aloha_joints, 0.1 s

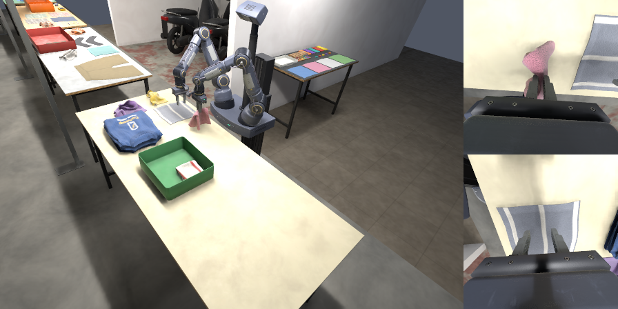R joints 13 14 13 118 -30 52 -71, 377 -252 125, 0 0 -100, 100 0 0, 43. L joints -48 37 -4 101 -14 56 54, 352 -62 148, 0 -1 -100, 0 -100 1, 10. Torso joints 486. Base. Camera 1208 1197 1045, -53 -55 -64, -76 64 8
[-0.834, 0.647, -0.063, 1.770, -0.247, 0.982, 0.941, 0.09, 0.224, 0.246, 0.225, 2.052, -0.520, 0.913, -1.242, 0.39, 0.486, 0.000, 0.000, 0.000]

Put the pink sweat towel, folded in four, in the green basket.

[-0.805, 0.645, -0.055, 1.808, -0.234, 0.910, 0.920, 0.06, 0.224, 0.246, 0.225, 2.052, -0.520, 0.913, -1.242, 0.39, 0.486, 0.000, 0.000, 0.000]
